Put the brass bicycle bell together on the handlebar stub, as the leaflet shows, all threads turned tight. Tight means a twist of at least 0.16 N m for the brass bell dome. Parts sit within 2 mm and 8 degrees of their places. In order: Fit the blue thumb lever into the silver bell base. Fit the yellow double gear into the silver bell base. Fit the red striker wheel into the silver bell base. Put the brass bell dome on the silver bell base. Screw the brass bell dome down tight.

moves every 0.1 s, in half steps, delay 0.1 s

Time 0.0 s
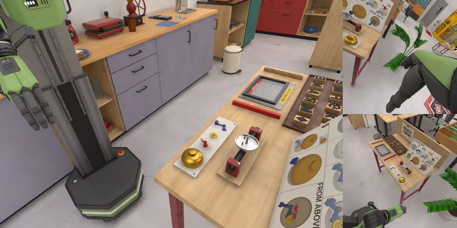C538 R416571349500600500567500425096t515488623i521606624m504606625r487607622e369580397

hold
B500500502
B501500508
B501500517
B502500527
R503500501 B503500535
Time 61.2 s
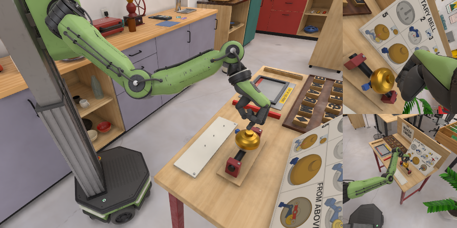C538 R556604362478592468583500445000t521544581i517548625m506543574r490540566e475577387

hold
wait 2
Rt500500502i500503501m500500501
Rt499497520i499519504m500502514r500499506
Rt497479539i500537504m499516536r499503528
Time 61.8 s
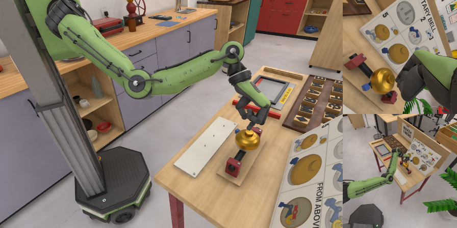C538 R556604362479592468583500445000t521544582i517550625m506543575r490540566e475577387

Rt495455539i502544500m498547547r498531552
Rt496451523i505538496m499558535r498559548
Ri504524495m500540515r499557526
Rt499482498m500520501r499537504
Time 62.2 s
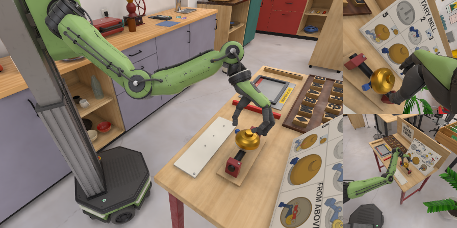C538 R556604362479592468583500445081t516500625i520599626m504592625r488580623e475577387

Rm500509500r500517498
Rr500508498
Rt500502501i500497501m500498500r500501499
R501504502498494501500t500508502i500491502m500496500r500496499
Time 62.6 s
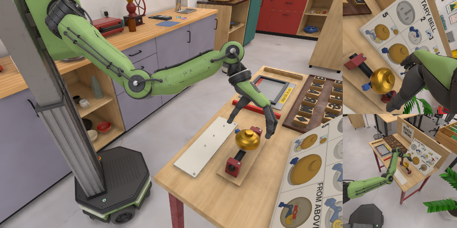C538 R556604362479592468583500445096t515488623i521606624m504605626r488606622e475577387

R504510502494488502500i500492501r500495500
R505518504491480504500m500496500r500495500
R506526505489476506500t500503501i500499500m500499500r500496500
R506536505491478504500t500499500r500499500
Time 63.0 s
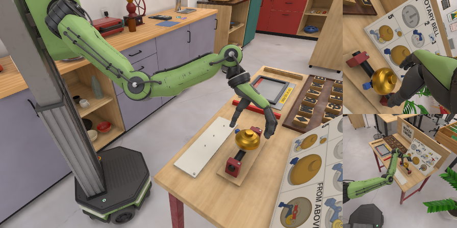C538 R557606362480590462588500453087t515496625i521597625m504600626r488600622e474579387

R505544504494482502500t500501500i500498500m499500500r500499500
R504544502496488501500t500508501i500494501m500497500
R501534502t500515501i500491501m500495500
R500520500500498500500t500496499i500502500m500499500
